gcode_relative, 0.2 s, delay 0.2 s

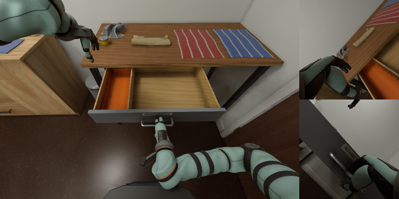R 426 -40 24, 58 0 -82, 82 1 58, 22, tips 13 23 104, 18 56 105, 4 59 105. L 598 202 282, 9 0 -100, -100 0 -9, 52, tips 13 -7 105, 18 -72 105, 3 -71 105. Base. Head 0 39. Camera 210 1 525, 59 0 -81, 0 -100 0

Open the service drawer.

T1 G91 G1 X-4.2 Y-0.2 Z0.0 A0.0 B0.5 C0.0 S24.6
T1 M100 (thumb) 0.1 1.3 0.2
T1 M100 (index) 0.1 -1.1 -0.2
T2 G91 G1 X0.0 Y0.0 Z0.0 A0.0 B0.0 C0.0 S52.8
